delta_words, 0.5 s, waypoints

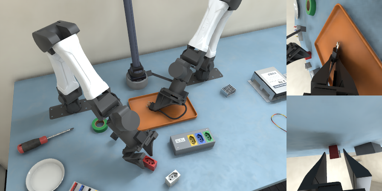R -2 730 366, 64 66 -39, 52 1 86, 52. L 43 734 601, -43 70 -57, 42 72 56, 15. Camera 1554, -1 74 67, 100 1 0

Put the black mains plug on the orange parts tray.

R right 0 tipaway 0 L left 3 up 3 near 3 tipnear 1 tipleft 1 open 10
